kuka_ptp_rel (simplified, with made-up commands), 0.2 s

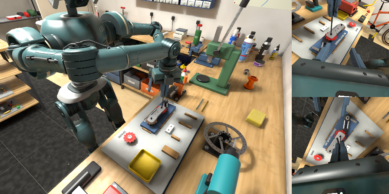R joints 101 0 -98 74 -77 86 -63, 458 75 150, 0 0 -100, 69 73 0, 3. L joints 51 78 -75 129 -71 20 -45, 384 140 97, 35 -81 -46, -92 -40 0, 60. Torso joints 445. Base. Camera 678 -404 557, -42 65 -64, 82 57 3

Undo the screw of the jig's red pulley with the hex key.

R: PTP_REL {A1 1.50, A2 -0.25, A3 -1.95, A4 -0.11, A5 2.06, A6 -1.32, A7 25.01}
R: GRIP(0.3)
L: PTP_REL {A1 0.06, A2 -0.04, A3 -0.01, A4 0.01, A5 -0.14, A6 0.03, A7 0.18}
